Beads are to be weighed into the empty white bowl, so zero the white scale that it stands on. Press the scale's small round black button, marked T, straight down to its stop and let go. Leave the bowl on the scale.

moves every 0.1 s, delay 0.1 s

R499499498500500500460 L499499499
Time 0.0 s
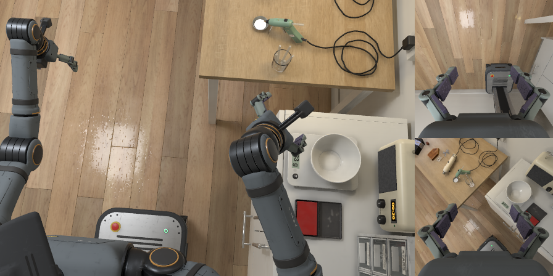C577 R543694309540576552563518425106e544680207 L381774374500600500600500493106e375745298

R500504498499502499460
R500513498497504498460
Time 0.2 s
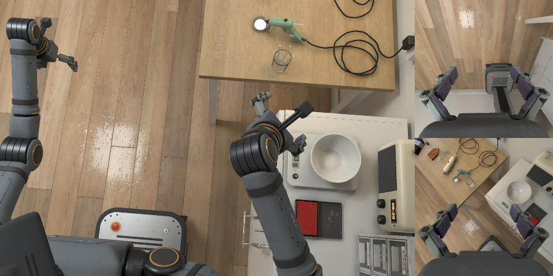C577 R544694309540576551563518425105e544680207 L381774374500600500600500493106e375745298

R502526497494508496500
R503538496491511495460
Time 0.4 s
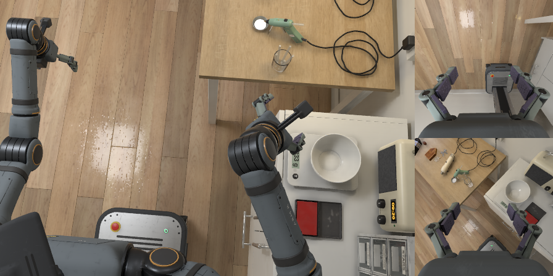C577 R544697309543577548561515422085e545680208 L381774374500600500600500493106e375745298

R505548494488514493460
R506555492486515493460
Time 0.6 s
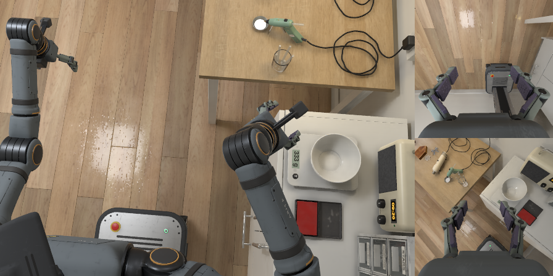C577 R545704309548578540556508417056e544678211 L381774374500600500600500493106e375745298

R507560490486516493460
R508563488486516493460
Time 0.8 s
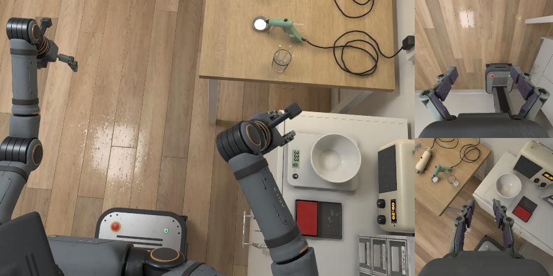C577 R546714308554578530548500412027e543675214 L381774374500600500600500493106e375745298

R509564486486516494500
R509564484486516495500
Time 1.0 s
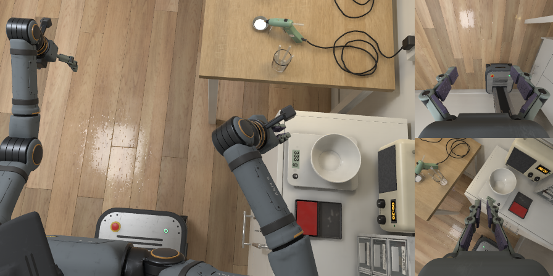C577 R548724306560578519540491409000e543673219 L381774374500600500600500493106e375745297

R509564483486515496500
R510564482487515496500
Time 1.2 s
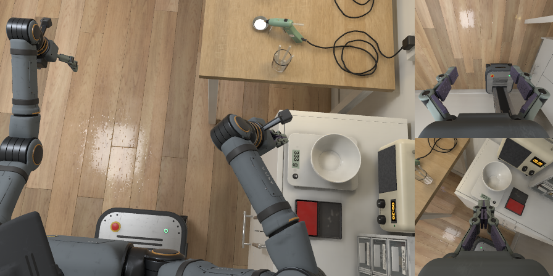C577 R549735304563578507532483407000e541671225 L381774374500600500600500493106e375745297

R511563481488514497500
R512563480489514498500
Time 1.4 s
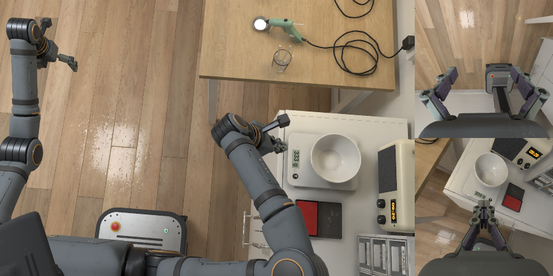C577 R551745301565576497524476406000e540669232 L381774374500600500600500493106e375745297

R513559480489514499500
R513555481490513499500
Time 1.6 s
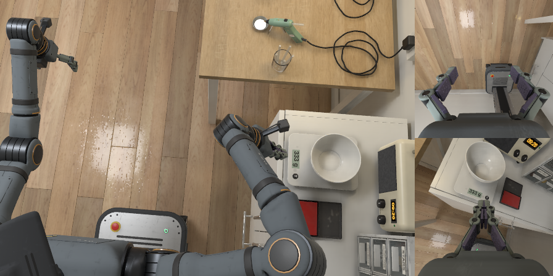C577 R553755298565575487516470406000e539670239 L381774374500600500600500493106e375745297

R511546484492511500500
R509537487494508500500
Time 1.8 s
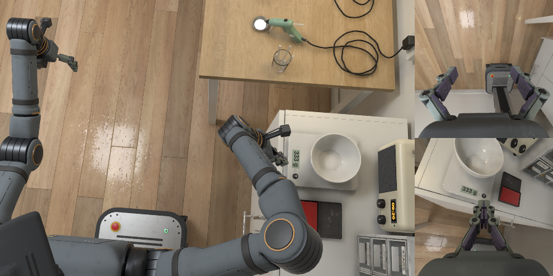C577 R555764295564574478509465407000e538671246 L381774374500600500600500493106e375745297

R507526490496506500500
R505516493
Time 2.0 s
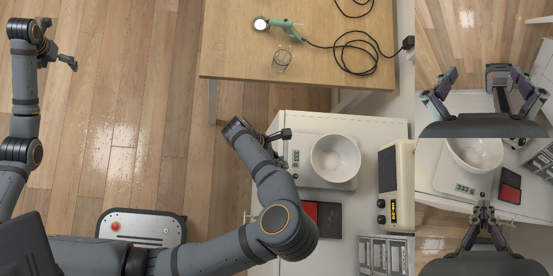C577 R557769294563573474506462408000e537673250 L381775374500600500600500493106e375745297

R502508496
hold
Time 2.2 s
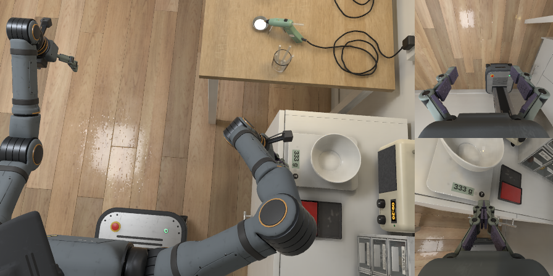C577 R558771293562573472504461408000e537674251 L381774374500600500600500493106e375745297

hold
R499499499500500500500
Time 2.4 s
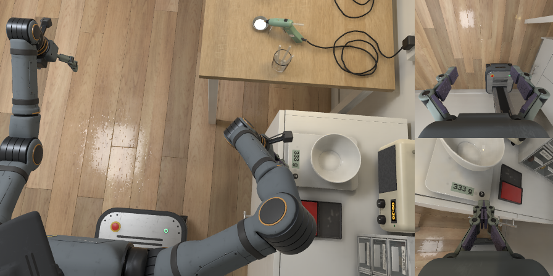C577 R558771293562573472504461408000e537674251 L381774374500600500600500493106e375745297

hold
hold
R506501496
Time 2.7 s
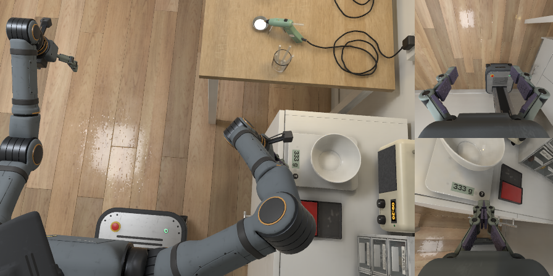C577 R558772293562573472504461408000e537674252 L381774374500600500600500493106e375745297

R514503493
R521506490
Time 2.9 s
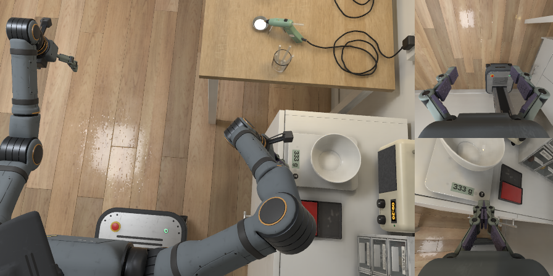C577 R559772293562573472505461408000e539675250 L381775374500600500600500493106e375745298

R525509489
R525511489
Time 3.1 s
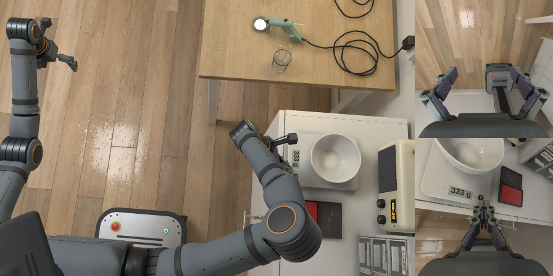C577 R563773291562573472505461408000e543680245 L381774374500600500600500493106e375745298

R522513491
R515513493499500500500
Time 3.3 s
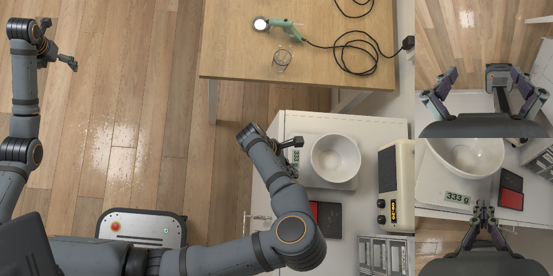C577 R567776290562573472505461408000e546685242 L381774374500600500600500493106e375745298

R509513495
R504513496
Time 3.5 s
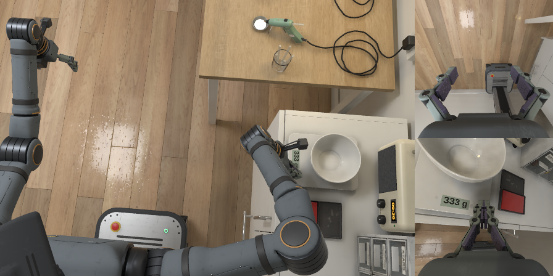C577 R569778289562573472505461408000e547687242 L381774374500600500600500493106e375745298

R501513497
R500511498
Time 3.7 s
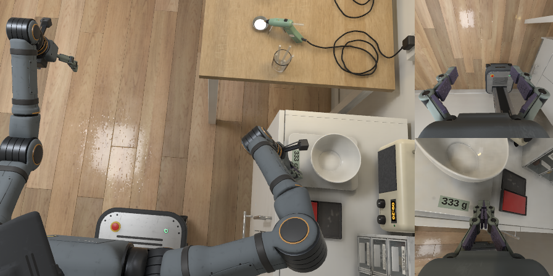C577 R569780289562573471504460408000e546687243 L381774374500600500600500493106e375745298

R499509498
R499505499
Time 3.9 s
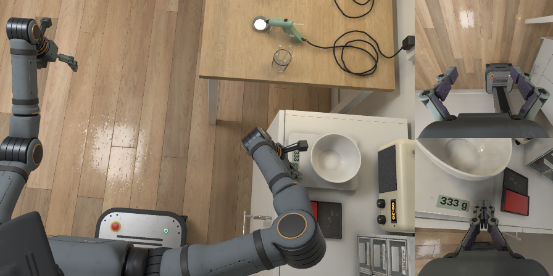C577 R570782289562573471504460408000e546686245 L381774374500600500600500493106e375745298

hold
hold
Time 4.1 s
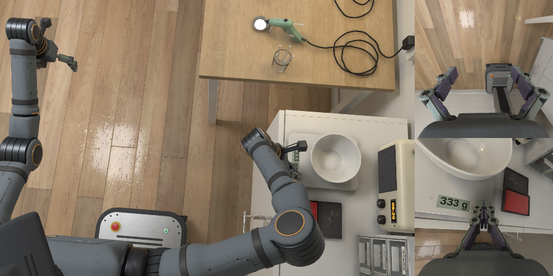C577 R570782289563573471504460408000e545686246 L380774374500600500600500493106e375745297

hold
hold
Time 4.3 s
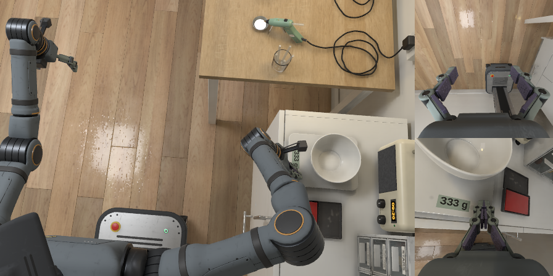C577 R570782289563572471504460408000e545686246 L381774374500600500600500493106e375745298

R499496499
R499487499
R497473500
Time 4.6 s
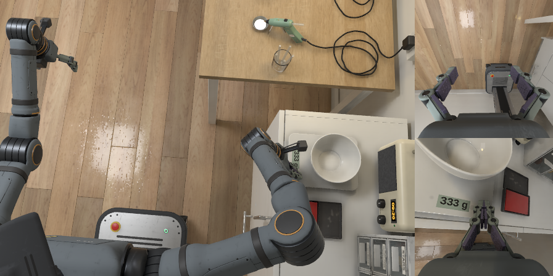C577 R570781289562573471504460408000e546686245 L381775374500600500600500493106e375745298

R493459501501500500540
R485450504501500500540
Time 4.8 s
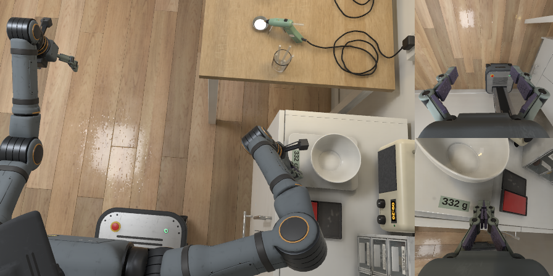C577 R569776290562573472505461408000e547687240 L381775374500600500600500493106e375745298

R477445507500500500540
R472447510500500500540
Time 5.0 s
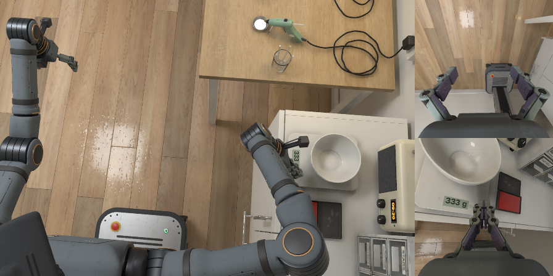C577 R566768291562574472505461408007e547685238 L381774374500600500600500493106e375745298

R471452511499500499540
R476462509500500499540
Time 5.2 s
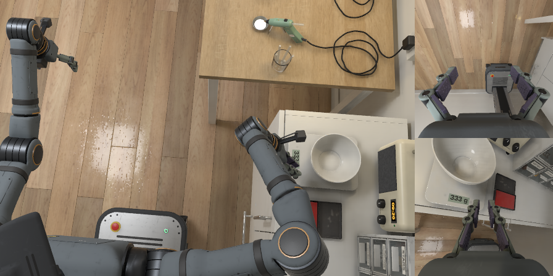C577 R561760293562573472505461408033e543677240 L381775374500600500600500493106e375745298

R482471506500500500540
R489482502500501500540
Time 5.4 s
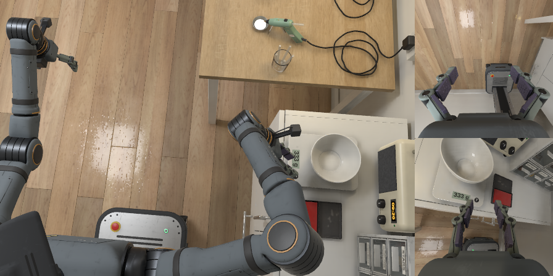C577 R558755294563573472505461408061e539670242 L381775374500600500600500493106e375745298

R495491500500501501540
R498496499500500500531
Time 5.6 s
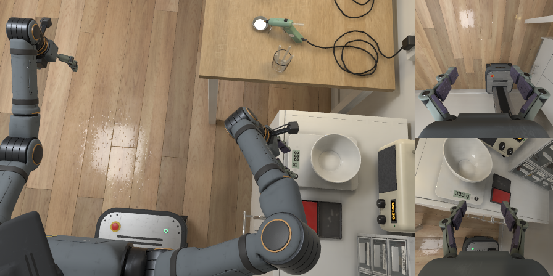C577 R557753295562573472504461408089e537668243 L381774374500600500600500493106e375745297

hold
R499498499500500500500
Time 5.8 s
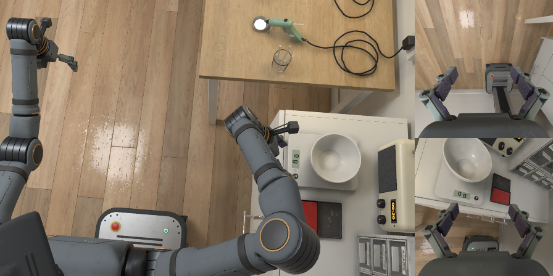C577 R557753295562573472505461408106e537668243 L381774374500600500600500493106e375745297

hold
hold
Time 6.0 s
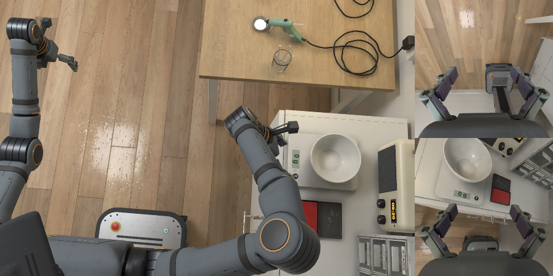C577 R557753295562573472505461408106e537668243 L381774374500600500600500493106e375745297

hold
R500499498
hold
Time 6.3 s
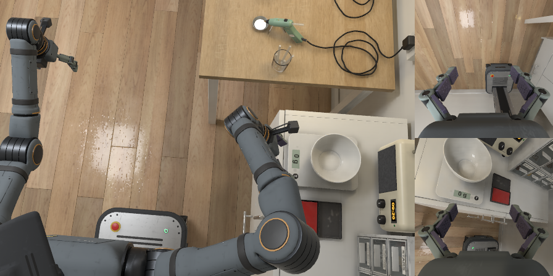C577 R557753295562573472505461408106e537668243 L381774374500600500600500493106e375745297

hold
hold
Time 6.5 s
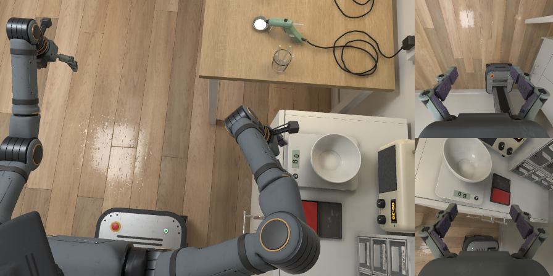C577 R557753295562573472505461408106e537668243 L381774374500600500600500493106e375745297

hold
hold
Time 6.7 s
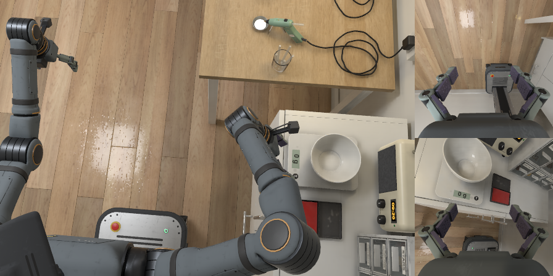C577 R557753295562573472505461408106e537668243 L381774374500600500600500493106e375745298

hold
hold
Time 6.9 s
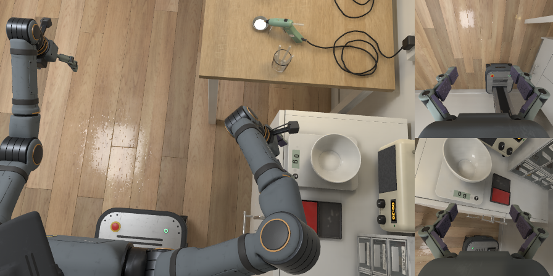C577 R557753295562573472505461408106e537668243 L381774374500600500600500493106e375745298

hold
hold
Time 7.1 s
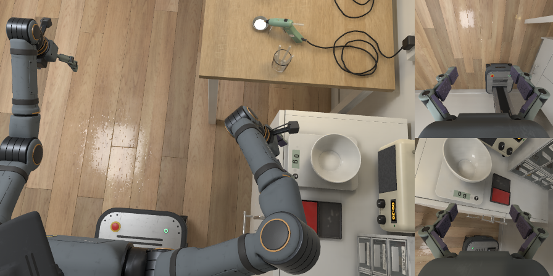C577 R557753295562573472505461408106e537668243 L381774374500600500600500493106e375745298

hold
hold
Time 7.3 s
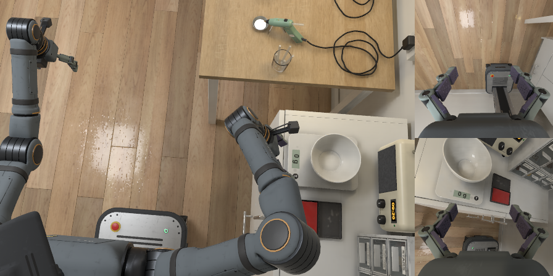C577 R557753295562573472505461408106e537668243 L381774374500600500600500493106e375745298

done
